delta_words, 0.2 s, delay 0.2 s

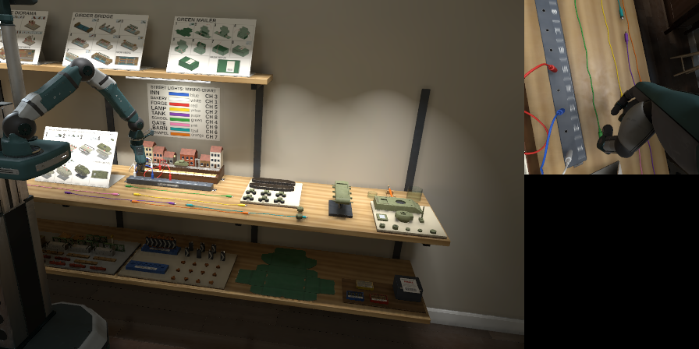R -603 702 1941, -30 80 51, 36 59 -72, 12, tips 17 27 107, 17 66 108, 6 43 74. Base. Camera 822, 1 35 94, 100 -4 0

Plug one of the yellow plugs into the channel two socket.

R left 5 down 26 near 27 tipnear 17 cw 20 tipleft 10 close 1t500500500i500501500m500500500 B500500500
